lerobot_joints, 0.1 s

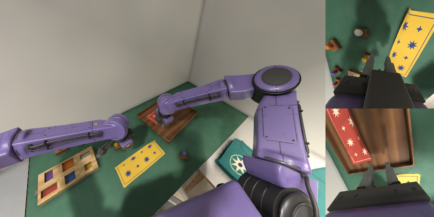R joints 125 38 47 115 -69 -63 -24, 502 -144 93, 26 5 -96, -90 -35 -26, 33. L joints 106 32 71 119 -67 -91 45, 431 68 92, 19 4 -98, -91 -36 -20, 32. Torso joints 680. Base. Camera 127 -26 618, 66 -22 -72, -32 -95 0
{"right_j1.pos": 125.1, "right_j2.pos": 37.8, "right_j3.pos": 47.4, "right_j4.pos": 114.7, "right_j5.pos": -68.9, "right_j6.pos": -63.3, "right_j7.pos": -23.8, "right_grip.pos": 35, "left_j1.pos": 106.0, "left_j2.pos": 32.4, "left_j3.pos": 71.5, "left_j4.pos": 118.6, "left_j5.pos": -67.2, "left_j6.pos": -91.3, "left_j7.pos": 44.6, "left_grip.pos": 34, "t1.pos": 680.5, "forward.pos": 0.0, "left.pos": 0.0, "turn_left.pos": 0.0}

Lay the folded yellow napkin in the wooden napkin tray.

{"right_j1.pos": 121.9, "right_j2.pos": 27.0, "right_j3.pos": 50.8, "right_j4.pos": 111.8, "right_j5.pos": -55.5, "right_j6.pos": -67.7, "right_j7.pos": -19.5, "right_grip.pos": 37, "left_j1.pos": 105.0, "left_j2.pos": 45.0, "left_j3.pos": 69.5, "left_j4.pos": 127.9, "left_j5.pos": -63.8, "left_j6.pos": -90.8, "left_j7.pos": 38.4, "left_grip.pos": 34, "t1.pos": 680.4, "forward.pos": 0.1, "left.pos": 0.0, "turn_left.pos": 0.0}
